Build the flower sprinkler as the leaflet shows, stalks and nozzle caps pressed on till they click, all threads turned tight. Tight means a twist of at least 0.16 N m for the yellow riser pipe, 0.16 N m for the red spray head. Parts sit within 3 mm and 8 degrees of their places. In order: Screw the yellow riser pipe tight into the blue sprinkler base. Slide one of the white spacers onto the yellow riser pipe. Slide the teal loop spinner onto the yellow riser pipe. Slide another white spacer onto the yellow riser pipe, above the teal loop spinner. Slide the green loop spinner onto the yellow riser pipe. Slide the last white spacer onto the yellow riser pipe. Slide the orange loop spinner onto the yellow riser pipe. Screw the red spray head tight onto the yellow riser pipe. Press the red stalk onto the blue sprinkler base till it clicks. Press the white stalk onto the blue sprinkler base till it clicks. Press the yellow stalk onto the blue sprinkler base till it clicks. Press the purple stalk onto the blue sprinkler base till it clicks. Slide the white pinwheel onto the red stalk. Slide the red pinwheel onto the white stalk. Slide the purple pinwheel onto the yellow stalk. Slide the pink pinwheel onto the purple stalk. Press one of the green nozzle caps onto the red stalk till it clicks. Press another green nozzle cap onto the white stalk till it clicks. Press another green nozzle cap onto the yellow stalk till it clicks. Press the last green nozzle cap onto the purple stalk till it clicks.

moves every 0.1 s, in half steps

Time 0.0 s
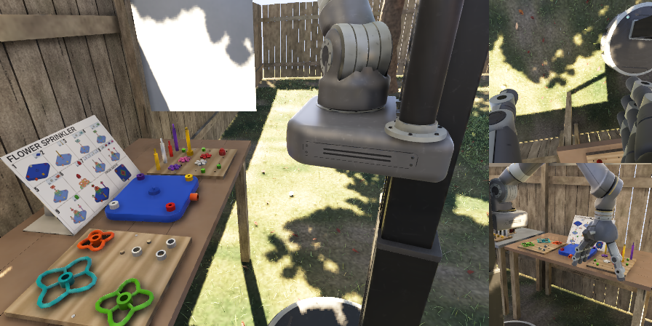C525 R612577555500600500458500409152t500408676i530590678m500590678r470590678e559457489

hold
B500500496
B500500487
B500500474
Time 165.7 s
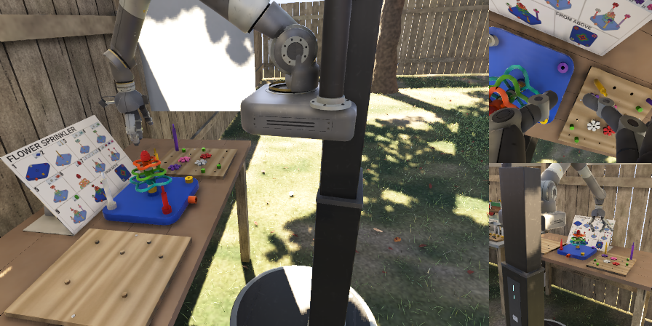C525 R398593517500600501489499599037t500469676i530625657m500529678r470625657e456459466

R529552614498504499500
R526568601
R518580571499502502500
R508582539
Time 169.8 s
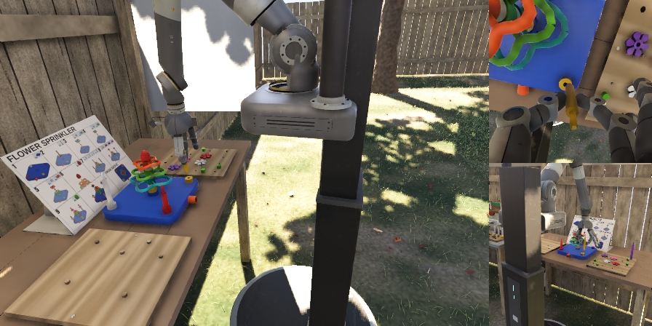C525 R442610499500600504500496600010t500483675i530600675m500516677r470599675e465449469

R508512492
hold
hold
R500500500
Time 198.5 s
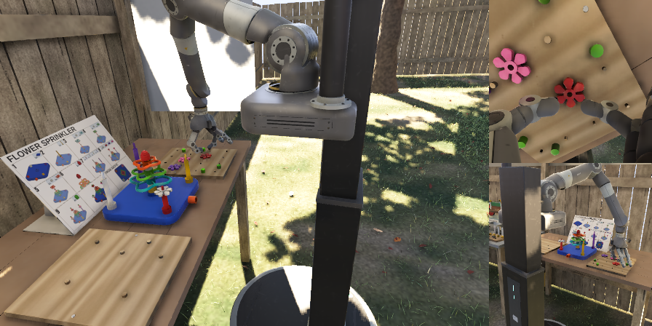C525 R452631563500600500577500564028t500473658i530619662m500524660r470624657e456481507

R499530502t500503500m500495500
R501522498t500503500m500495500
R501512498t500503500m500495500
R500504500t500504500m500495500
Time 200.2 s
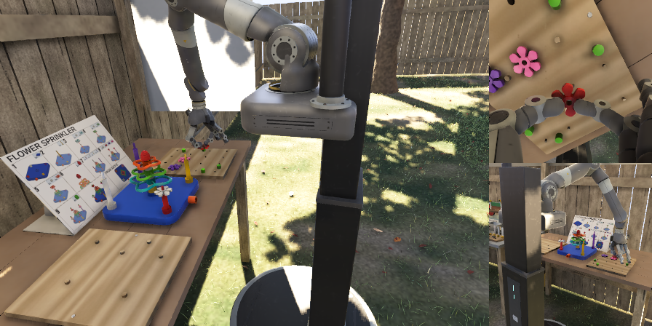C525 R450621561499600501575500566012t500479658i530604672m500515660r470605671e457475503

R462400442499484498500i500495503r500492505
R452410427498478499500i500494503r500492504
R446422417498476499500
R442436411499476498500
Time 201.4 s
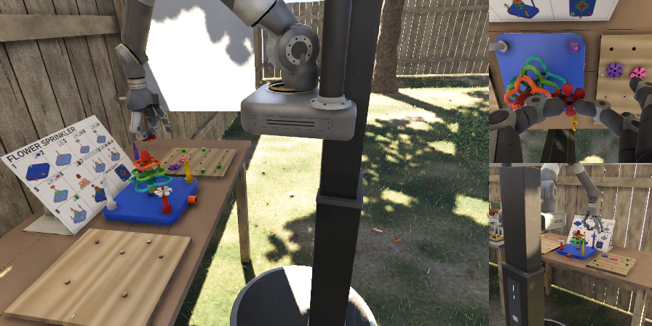C525 R409588499500600500523500597012t500479658i530594676m500515660r470595676e464449455

R433492396500470500500
R433496396500470500500
R433500398498470499500
R433508398498472501500
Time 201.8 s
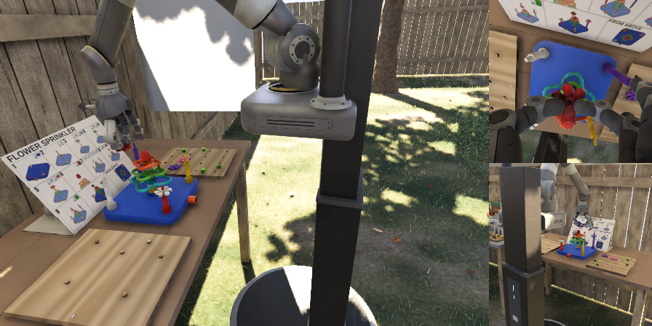C525 R394587476501600500500500600012t500479658i530595676m500515660r470595676e462453445

R435514403499472502500
R448522419500478500500
R461526439499484502500
R479530469498490501500e485526486
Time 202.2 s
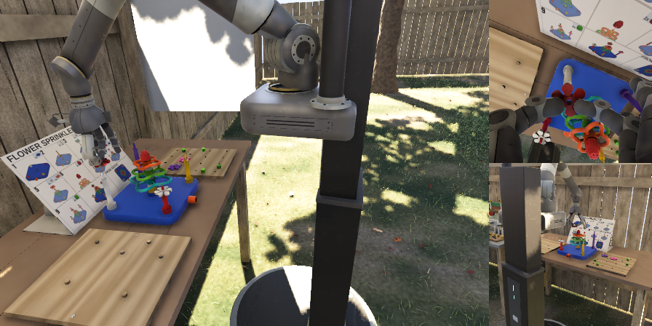C525 R384592461501600500486500599012t500479658i530595676m500515660r470595676e458460438

R494526492
R500516500
R499504502
R501500502
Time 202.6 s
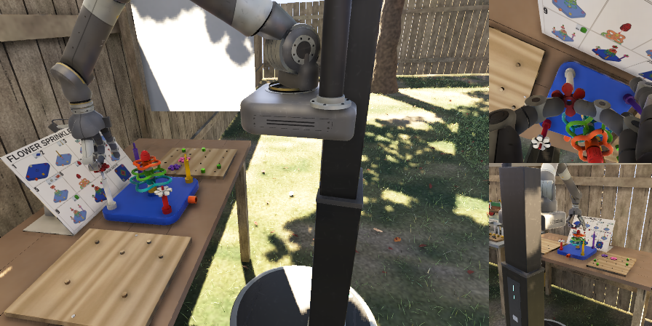C525 R383596459500600500484500599012t500479658i530595676m500515660r470595676e456463437

hold
hold
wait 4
R501506502499500502500
R501512502
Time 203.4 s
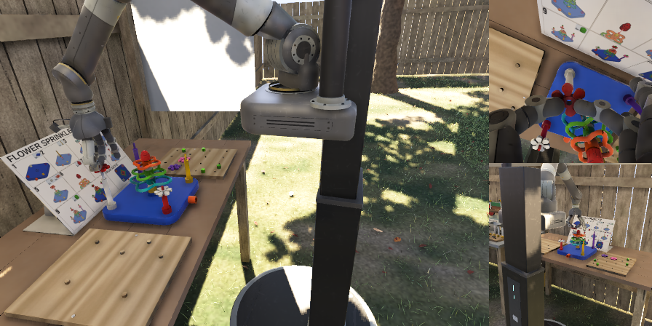C525 R383596460500600499484501599012t500479658i530595676m500515660r470595676e456463438

R502516501499500502500
R500518500
R500522500
R500522500
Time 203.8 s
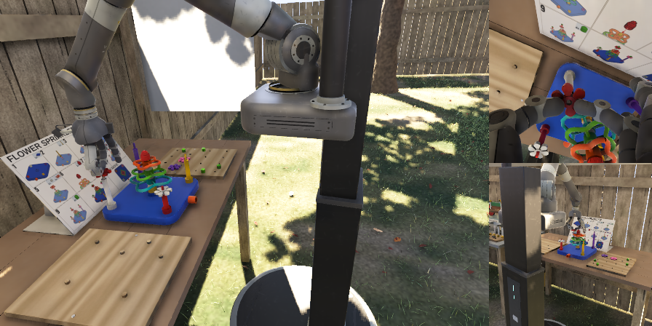C525 R384601460499600499484501599012t500479658i530595676m500515660r470595676e454465438

R500520500
R500516500
R502510501
hold
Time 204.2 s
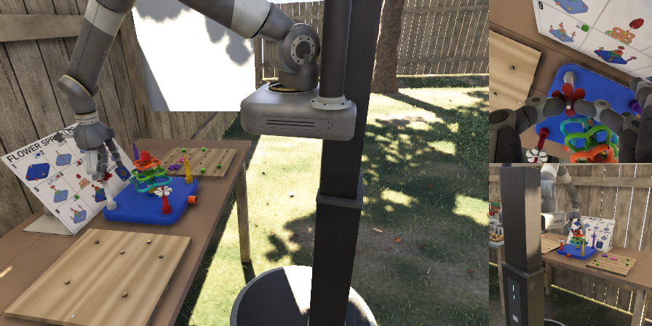C525 R384604460499600499484501599012t500479658i530595676m500515660r470595676e453467438

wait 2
R500500500t500502499m500496498
R500502500t500501500m500499500
Rt500498500m500502500
R499498502t500497500m500503500
R499486502t500495500m500505500
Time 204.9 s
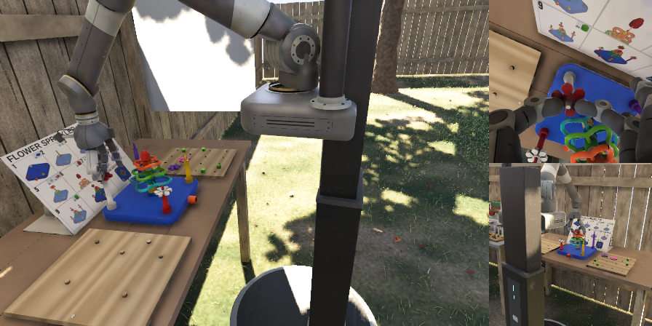C525 R384604460499600499484501599015t500478658i530595676m500516660r470595676e453467438

R499468502t500492500i500509496m500509500r500508496
R505452505t500494500i500519490m500509500r500517491
R510446517i500520488r500520488
R522454548i500516489r500519487
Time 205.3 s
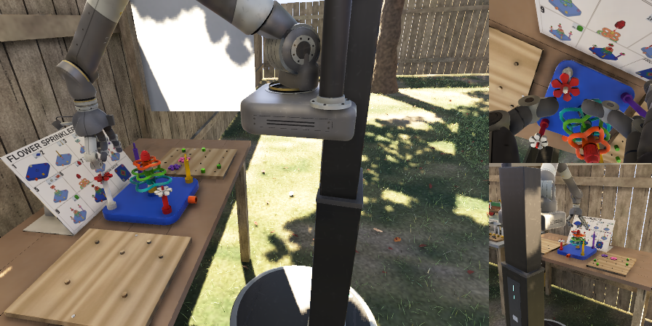C525 R385593463498600499484501599031t500472658i530613666m500526660r470612667e457461439

R537468583i500513490r500512490
R547484608i500509493r500509493
R554494619
R556504621501500498500i500503498r500503497
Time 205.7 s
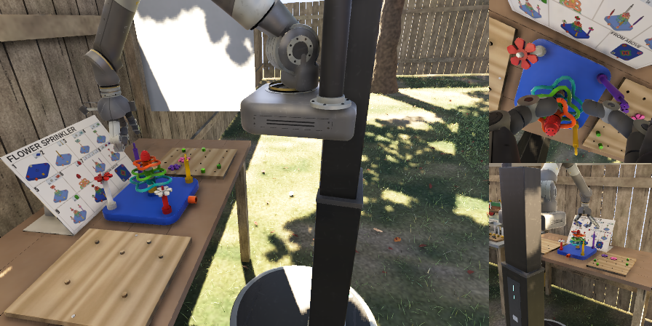C525 R396590487498600499484501599032t500471658i530624658m500526660r470624658e460454451

R556514621r500501499
R556526621
R554534621501498498500
R553546614
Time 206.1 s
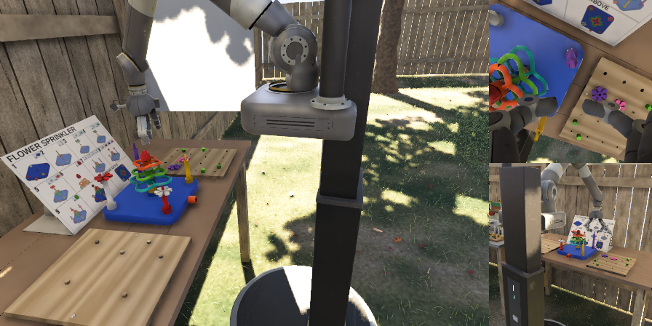C525 R407595510500600499483501599033t500471658i530623658m500526660r470625657e459455467

R549558609i500502498
R545574600
R541588586
R529598562502500501500
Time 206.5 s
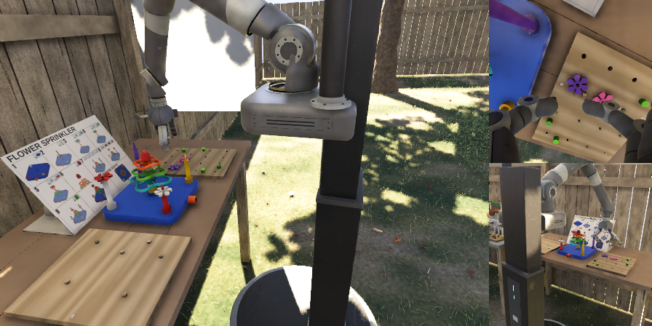C525 R418614534500600499483501599033t500471658i530623659m500526660r470625657e456465485

R518596538
R508572517
R501544504
R500520500
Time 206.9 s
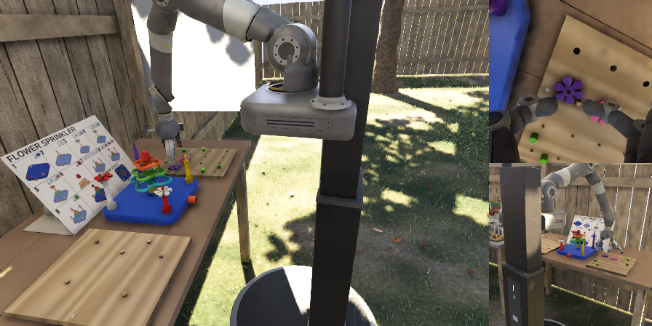C525 R420629538500600499483501598033t500471658i530623659m500526660r470625657e452477494

hold
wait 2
R500500500
R500502500t500505500i500502498m500496500
R500514500m500495500
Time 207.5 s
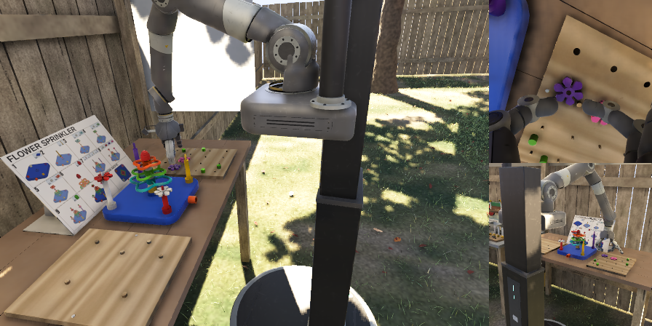C525 R420629538500600500483500599031t500472658i530623659m500526660r470625657e452477494

R501526498t500505500m500495500
R501532498t500503500m500495500
R500528500t500503500m500495500
R502520501t500503500m500495500
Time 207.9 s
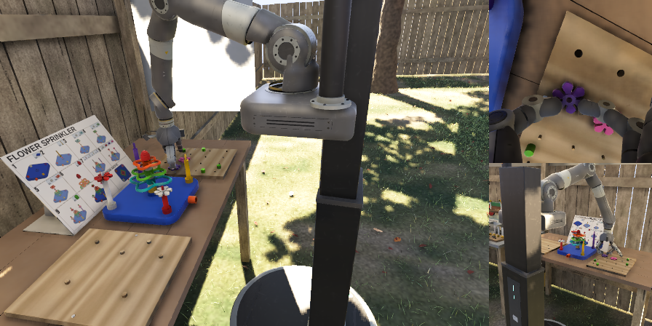C525 R420635538500600500483500599020t500476658i530622659m500519660r470625657e450482496

R499512502t500504500m500495500
Rt500504500m500495500
Rt500504500m500495500
Rt500499500m500495500
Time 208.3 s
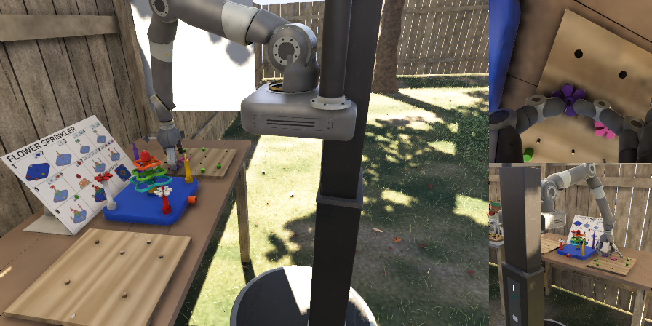C525 R419636538500600500483500599011t500480658i530622660m500514660r470625657e450483496

R502504501t500500499m500498499
Rt500502498i500500499m500496497r500496504
Rt500505497i500496503m500494496r500493506
Ri500493506r500493506
Rt500505498i500493505m500492496r500492506
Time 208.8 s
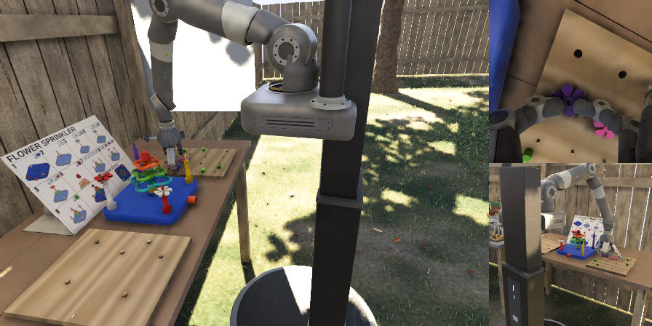C525 R419636538500600500483500599011t500479658i530615665m500514660r470619662e450483496

R501500498i500495503r500492506
R501488498i500496503r500492506
R501470498i500493504r500492505
R503440497r500492505
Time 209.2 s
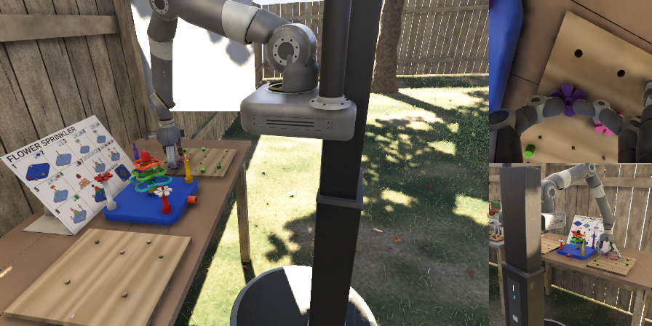C525 R419635538500600500483500599011t500479658i530610669m500513660r470611668e451480495

R510416488i500496502r500493504
R516398471i500495502r500493504
R525392453i500494503r500494503e536408437
R539402434e542410431
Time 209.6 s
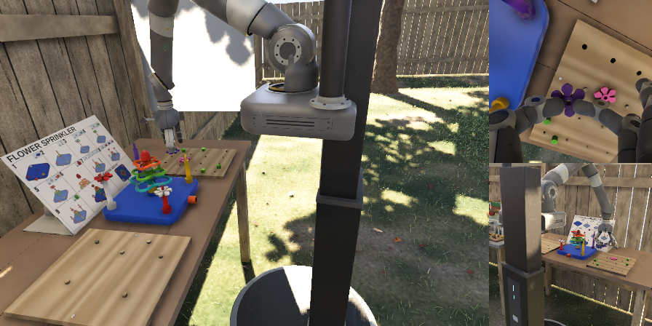C525 R423612532499600500483500599011t500479658i530601674m500513660r470601674e458462486

R548420418i500494503r500496502e550416433
R557442406499502498500r500496502
R561462401
R556482403
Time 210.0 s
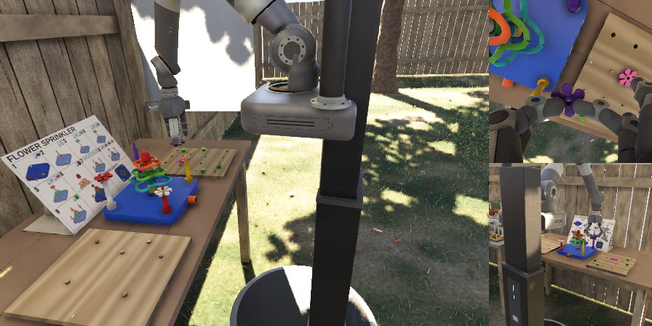C525 R435598512499600500484500599011t500479658i530595676m500513660r470597676e469445472

R548498416
R534512445
R518516472
R507512490
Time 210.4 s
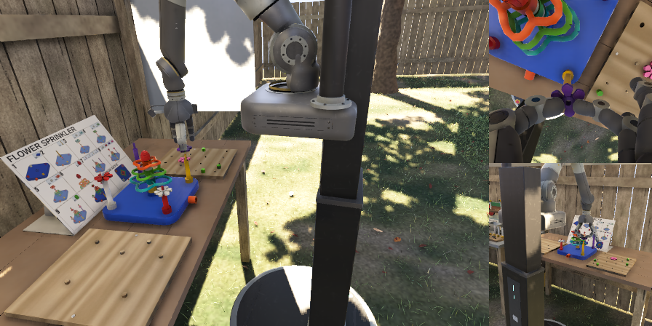C525 R443600499500600500484500599011t500479658i530595676m500513660r470596676e472442467

R501504496
hold
hold
R498508501
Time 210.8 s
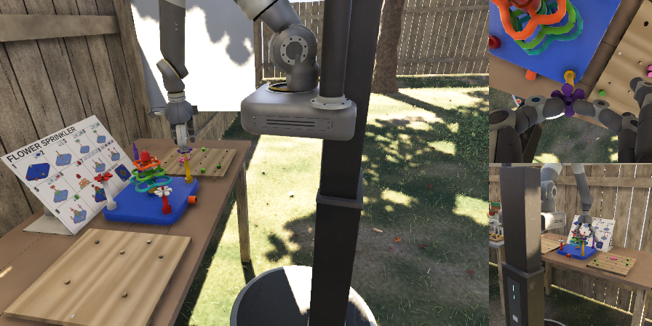C525 R443600498500600500484500599011t500479658i530595676m500513660r470596676e472442467

R498514501498502499500
R498516501
R500518500
R502522501
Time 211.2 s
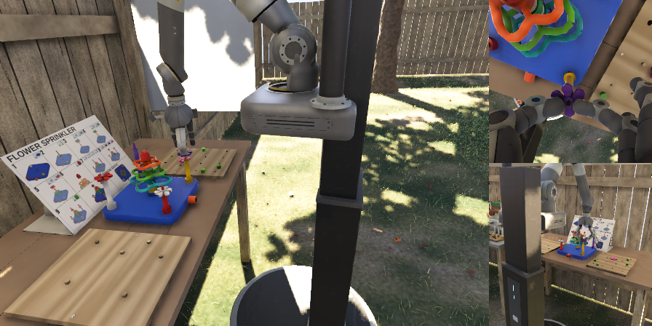C525 R442604498500600499484501599011t500479658i530595676m500513660r470596676e469445469

R500522500499500502500
R500520500
R502516501
R500510500
